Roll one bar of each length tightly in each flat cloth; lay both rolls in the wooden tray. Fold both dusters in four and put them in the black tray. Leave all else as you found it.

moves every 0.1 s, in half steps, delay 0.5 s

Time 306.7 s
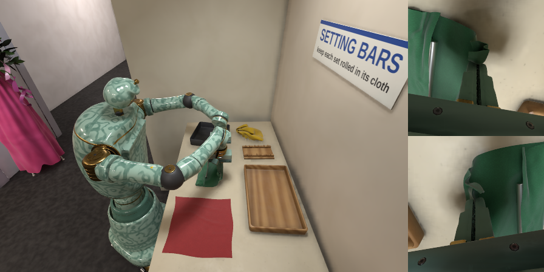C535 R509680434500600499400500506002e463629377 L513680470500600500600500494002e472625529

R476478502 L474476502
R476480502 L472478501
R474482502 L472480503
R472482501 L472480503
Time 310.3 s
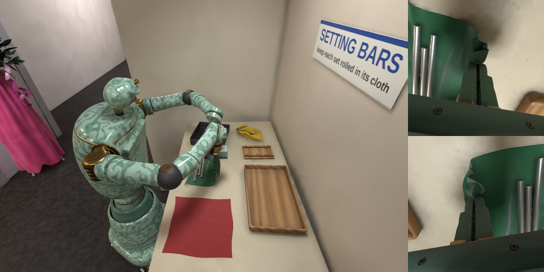C535 R506676434503600499400503506002e462626374 L509676470504600500600496494002e471622533

R512520499499500490500 L514520499499500490500
R510516499501500490500 L512514499499500490500
R508514499501500490500 L510512499499500490500
R508514499499500490500 L510514499499500490500
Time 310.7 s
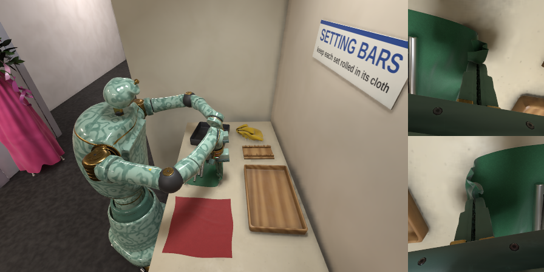C535 R510682433511599499401511506002e462630374 L514682470512599499599488494002e471626533

R510512499499500488500 L510514501501500490500
R510512499499500488500 L512512501501500488500
R510508499499500490500 L512508499499500490500
R510506499499500492500 L512506499499500492500
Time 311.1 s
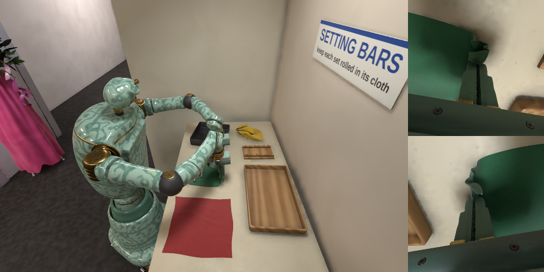C535 R513686433518598499402518506002e462633374 L517686470519598499598481494002e471629533

R510504501499500492500 L512504501499500492500
R508504499499500494500 L512502501501498492500
R510502499501500494500 L512502499501498492500
R510502499501500494500 L512502499499500492500
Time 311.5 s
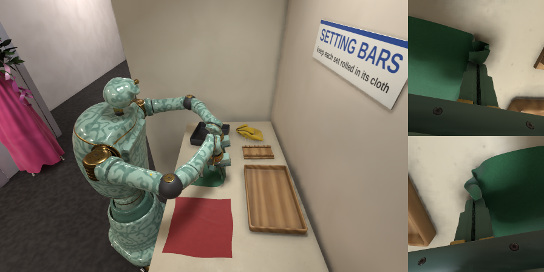C535 R515689433526597498404526506002e462636373 L519689469526597499596474494002e471631534

R510502499499500492500 L512502499499500492500
R510502499499500492500 L512500501499500492500
R510500499499500492500 L512500499501500494500
R510500499501500494500 L512502499501500494500
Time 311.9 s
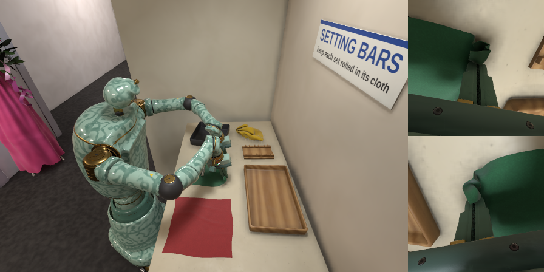C535 R517690433530595497405530506002e462637373 L522690469531595498595469494002e471632534

hold
hold
R500498500
hold
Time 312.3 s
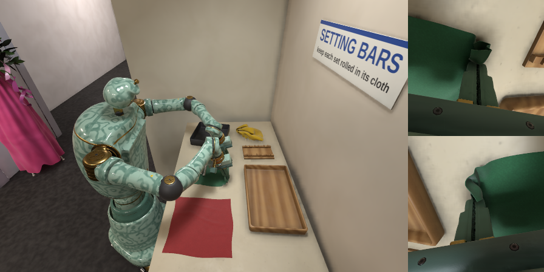C535 R520691433535594497407535505002e461638373 L525690469536593498593464494002e471633534

hold
R498498500500500500510 L500498502500500500510
R498498500500500502511 L498498502500500500511
R498496500 L496496500500500502500
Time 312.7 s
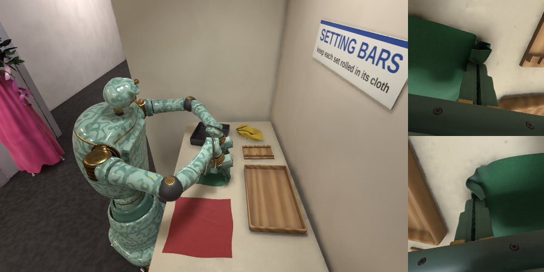C535 R521691433537593498407537506002e461639372 L526690469537593498593462494002e471634534

R496496500500500502507 L496496500500500502506
L498496500500500502500
R496498502500500502506 L498498500500500502507
R498496502 L496498500500500502500
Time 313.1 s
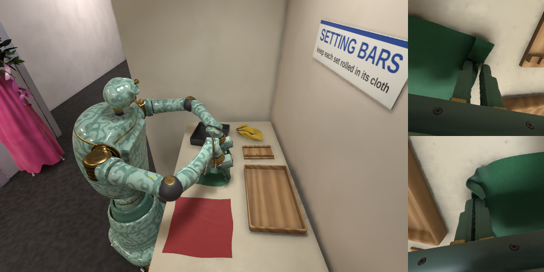C535 R521691433537593498407537506012e461639372 L526690469537593498593463494013e471634534

R498496502500500502500 L496498500500500502500
hold
L498498500
hold
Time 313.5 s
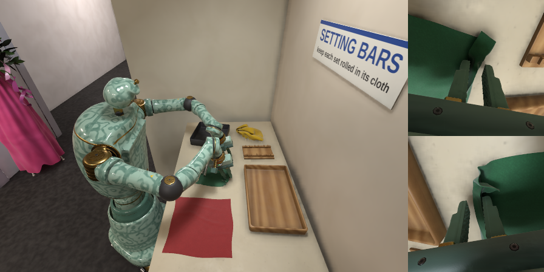C535 R520690433535594497407535506026e462639373 L526690469536593498593464494026e471633534

hold
R506500499501500510500 L506500501501500510500
R512502499502500520500 L514502499502500520500
R518504498502500524500 L518504498502500524500
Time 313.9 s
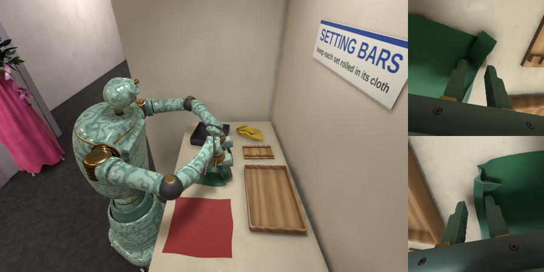C535 R520690433534594497406534506026e462638373 L525690469535594498593465494026e471633534

R518504498502500522500 L518502498502500522500
R520502498501500512500 L520500498501500512500
R520500498502500504497 L520500498500500504496
R522500498500500500500 L522502500
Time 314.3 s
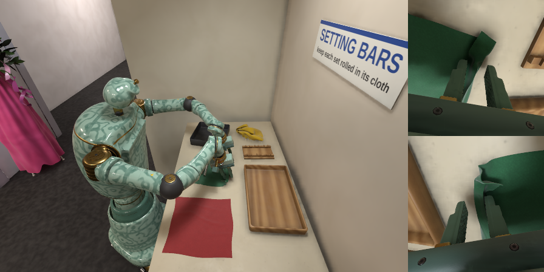C535 R521690433530595498405530506026e462638374 L526690469530595498595470494026e471633533

R524500500 L522502498
R524500500 L522500498
R522498498 L520498498
R518488498 L518486500
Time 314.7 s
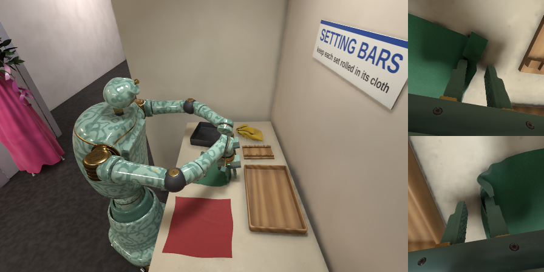C535 R526691432517599499402517506023e464638383 L531691469518598499598482494022e473633522

R514474499 L512474499500500500503
R506464501 L506464499
R500462500 L500462498
R500474500 L498474500
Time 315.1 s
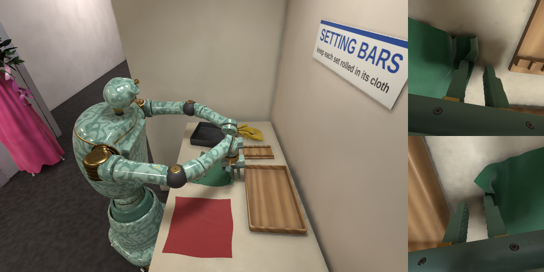C535 R531691432516599498402517506023e465638386 L536691469518598499598482494022e473633519

R500490500
hold
hold
hold
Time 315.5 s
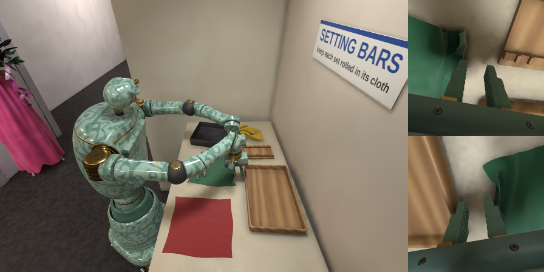C535 R533686432517599498402517506023e466636389 L538686468517598499598483494025e472631515

hold
R460494502501504506500 L463494505501504506500
R419490505503508514500 L429492508501508512500
R401488503503510516500 L411488510503510516500
R401490505502510518500 L409490510502510518500
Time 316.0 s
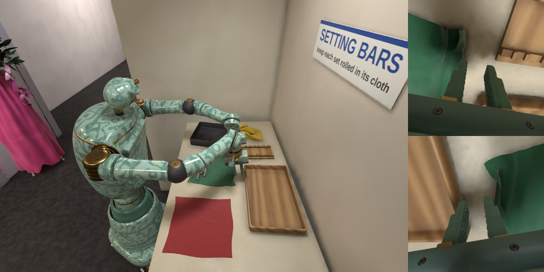C535 R533684432517599498402517506023e466634389 L538684468517598499598483494025e472629515

R403494505500510518500 L411492510502510518500
R403496507501508516500 L411496510503508516500
R403500507501506510500 L413500510501506510500
R403504505501502506500 L415504508
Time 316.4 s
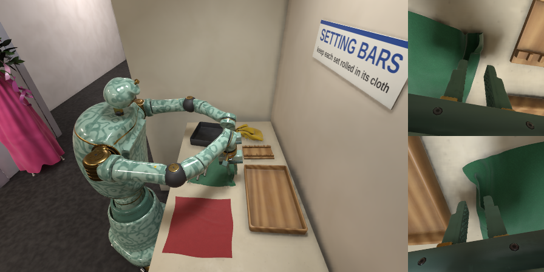C535 R523683433511599499401511509023e465634384 L529683469512599499599488490025e473628521

R405508505 L417508509
R407508508 L417510509
R405510507 L417510509
R413508506 L423508507
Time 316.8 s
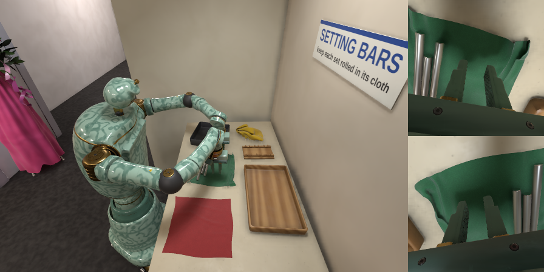C535 R501682434501600499401502516023e462631372 L508682471501600500599499484025e471626534

R444506503 L451506506
L480502502
hold
hold
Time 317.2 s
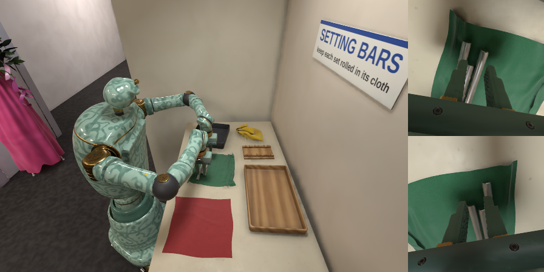C535 R483684434501600500401501516023e459630366 L493684473501600500599499483025e470628540

R494510503500506500500 L505504516500500500497
R491520507500510500500 L509508531
R493520505498508500500 L513512539500502500500
R498514502 L513512539
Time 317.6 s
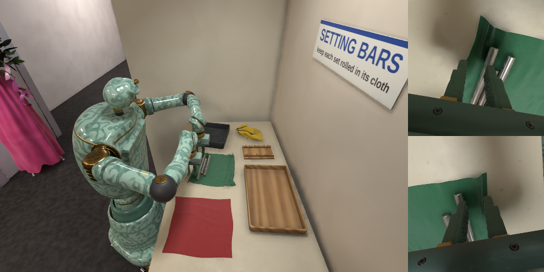C535 R474685435500600500401500516023e458629364 L485685473501600500599499483025e469629544

R498510500 L509512529500502500500
R500508500 L504512518
R500508500 L503512508
R498508500 L500512502
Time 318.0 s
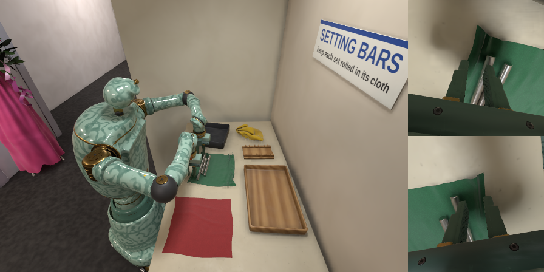C535 R473688436500600499402500521023e459630365 L487687479500600500599500483022e467630548

R498508500 L498512500
R500508500 L498510500
L500506500
hold
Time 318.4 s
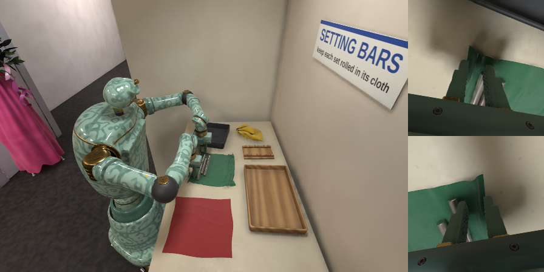C535 R473690436500600499402500521023e459631365 L488689483500600500598500482022e466631552

hold
hold
R498500500 L498500500
R498502500 L498502500
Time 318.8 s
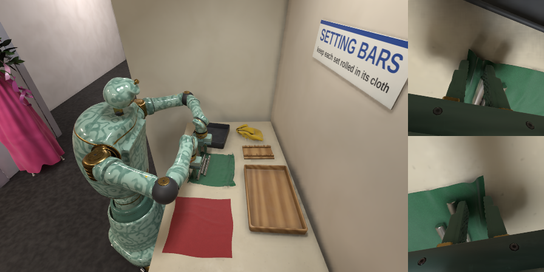C535 R473692436500600499402500521023e459633365 L488692483500600500598500482022e466632552

R498504500 L498504500
R498504500 L498504500
R498504500 L500504500
R500504500 L500504500
R500504498500500500496 L500504500500500500495
R500504500 L498504500
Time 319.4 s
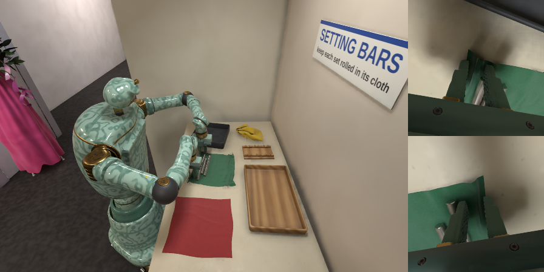C535 R473692436500600499402500521023e459633365 L488692483500600500598500482022e466633552

R500504500500500500496 L498506500500500500497
R502506500
R502504498500500500496 L500504500500500500497
R504504498
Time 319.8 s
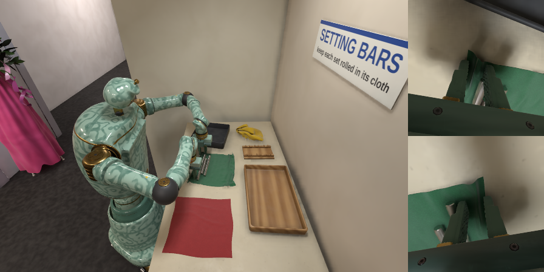C535 R473693436500600499402500521020e459634365 L488693483500600500598500482022e466633552

R502504500500500500497 L500504500500500500497
R502504500
R502504500500500500497 L500504500500500502497
hold
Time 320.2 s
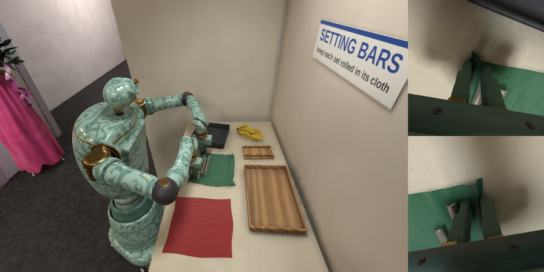C535 R473693436500600499402500521015e459634365 L488693483501600500598499482014e466633552

R502504498500500502505 L500504500500500500504
R504504498
R504504500500500500497 L500504502500500500497
R502504500
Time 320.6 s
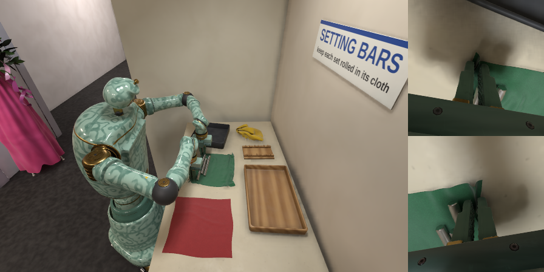C535 R474693436500600500402500521002e459634365 L489693483501600500598499482003e466633552

L500504500
L500504500502502500504
L500504500502502500504
R500502500500500500504 L500504500500500500500
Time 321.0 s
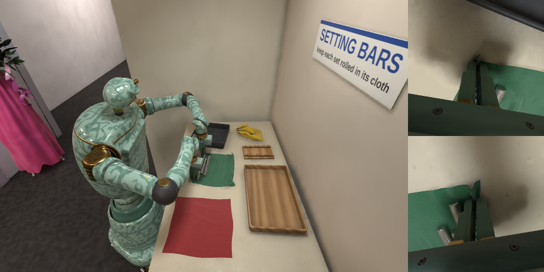C535 R474693436499600500402499521004e459634365 L489693483501600500598499482004e466633551

R500504500
hold
hold
hold
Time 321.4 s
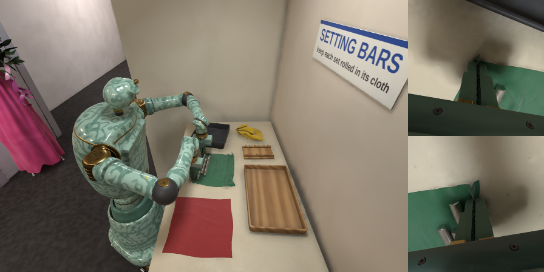C535 R475693436500600500402500521002e459634365 L489693483501600500598499481002e466633551

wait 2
R500500500 L498502502
R500496500 L496498502500498502500
R500494500 L494494501
R498492500500498500500 L494492501
R496492500 L492490501500498500500
R498492498500498500500 L492492501
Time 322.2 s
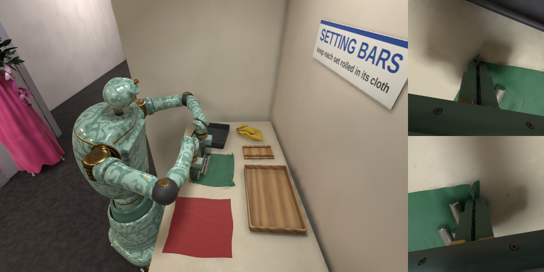C535 R475693436500600500402500521002e459634365 L489693483501600500598499482002e466633551

R496492500500498500500 L490492501500498500500
R494494499500496498500 L486494501500496500500
R494496499500494498500 L484496501
R492498499500494500500 L482498502500496502500
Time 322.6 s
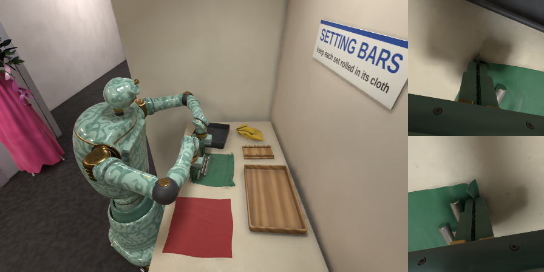C535 R475692436500600500402500520002e459633365 L488692483500600500599500483002e465633552

R492498499500494502500 L480498502500496502500
R492498499500494500500 L480498502502494500500
R490498499500494500500 L478498500502496500500
R490498499500494500500 L478498500500496500500
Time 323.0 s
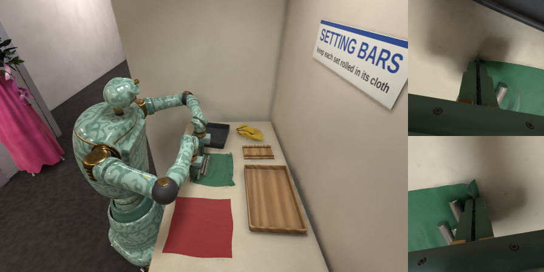C535 R474691435500600500402500519002e459633364 L486691483500600500599500485002e465632553

R490498499500494500500 L480498502500496502500
R492498499500496500500 L480500502500496502500
R492500499500496500500 L480500500500496500500
R492500499500494500500 L480498500500496500500
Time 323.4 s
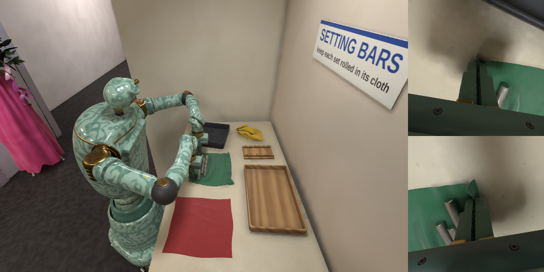C535 R473691435500600500401500514002e458633364 L482691484500600500599500488002e465633554

R490498499500494500500 L480498502500496500500
R490498499500494500500 L480498502500496500500
R494498499
hold
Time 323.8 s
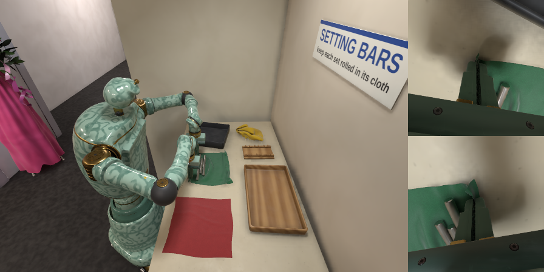C535 R471691435500600500401500511002e458633363 L478691484499600500600501491002e464633554

hold
hold
hold
hold
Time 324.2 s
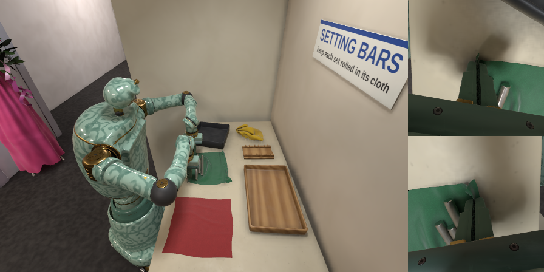C535 R470691435500600500400500506002e458633363 L474691484500600500600500494002e464634555

hold
hold
R502494500500500504500 L500496500500500504500
R504488500501500508500 L502494498501500506500
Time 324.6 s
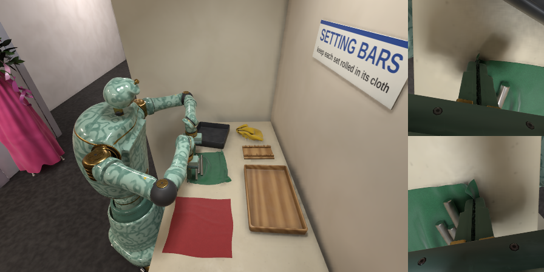C535 R470691435500600500400500506002e458633363 L474691484500600500600500494002e464634555

R506484501501500508500 L504492498501500508500
R506486499501500508500 L506492499501500508500
R508486499499500510500 L508492499499500510500
R510488499501500510500 L508492499499500510500
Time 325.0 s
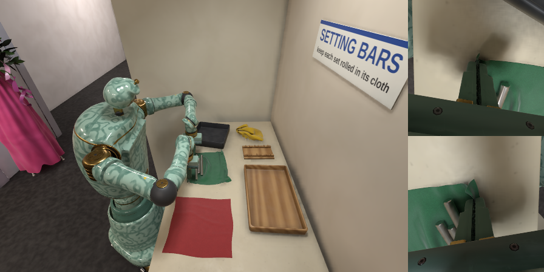C535 R470691435500600500400500506002e458633363 L474691484499600500600501494002e464634555

R510490499501500510500 L508492499501500510500
R510492499501500510500 L508492499501500510500
R510492499501500510500 L508494499501500510500
R512492499501500510500 L510494501501500510500
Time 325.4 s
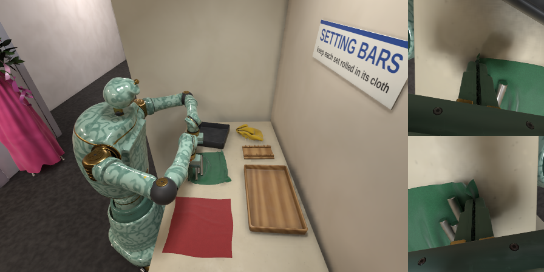C535 R471688435493600501400493506002e458631364 L475689484493600501600507494002e465633554

R512494499501500510500 L510494501501500510500
R512494499501500510500 L510494499501500510500
R512496499501500510500 L510494499501500510500
R512496499501500510500 L510496499501498510500
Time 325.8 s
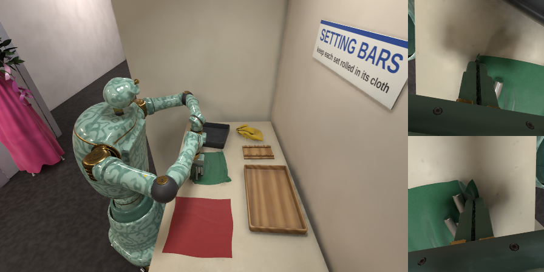C535 R474686435486599501401486506002e459630365 L477688483486599501599514494002e465632552

R512498499499500508500 L510498499499500510500
R512498499499500508500 L510498499499500510500
R512498499501500508500 L510498501501500508500
R512500499501500510500 L510498499501500508500
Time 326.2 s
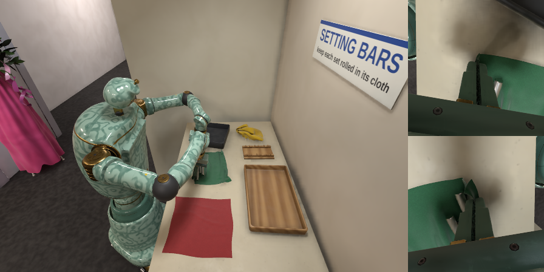C535 R476685434479598501402479506002e459630366 L479687483479598501598521494002e466632550

R512500499501500510500 L510498499501500508500
R512500499501500508500 L510498499501500510500
R512500499501500508500 L510500499501500510500
R512502499499500508500 L510500499499500508500
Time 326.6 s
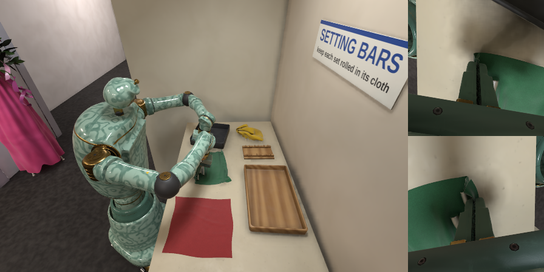C535 R479685434471596502404471506002e461630369 L482686483471596501595529495002e467631547

R512504499499500508500 L510500501499500508500
R512502499501500508500 L510500501501500508500
R512504497501500508500 L510502499501500508500
R512504499501500508500 L510502497501500508500
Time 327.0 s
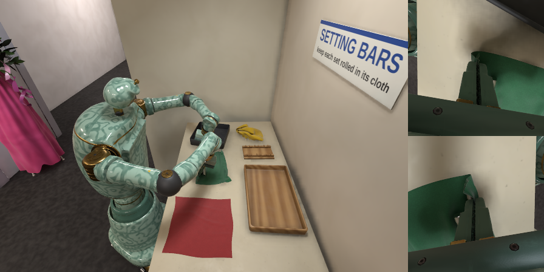C535 R482685434466594502406465506002e462630371 L484686483465594502594535495002e468631545

R512504499499500508500 L510502499501500508500
R512504499499500508500 L510502499499500508500
R510504499501500508500 L510502499499500508500
R510504499501500508500 L510502499501500508500
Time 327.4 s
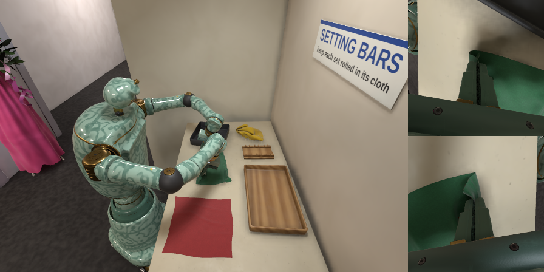C535 R485686434460591502409459506002e463631375 L487687483459591502591541495002e469631542

hold
R502500500
R500498500500500500500
hold
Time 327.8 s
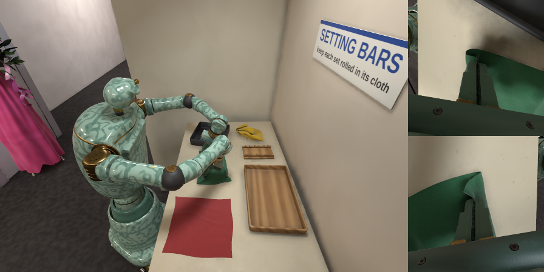C535 R488687434454589502412454506002e464632379 L489687483453588502588547495002e470631538

hold
hold
hold
hold
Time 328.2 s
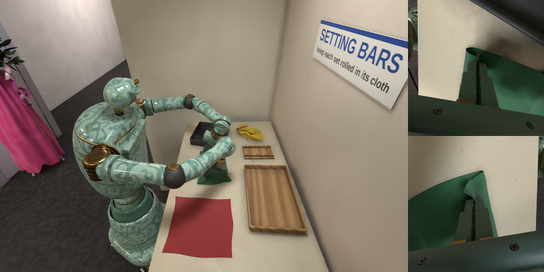C535 R489687434450587503413450505002e464633382 L490688483450587503586550495002e471631535

hold
hold
hold
hold
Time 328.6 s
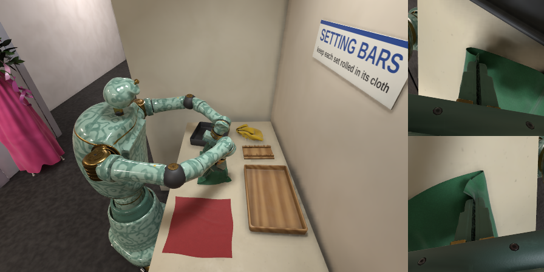C535 R489687434450587503413450505002e464633382 L491688483450587503586550495002e471631535

hold
hold
hold
hold
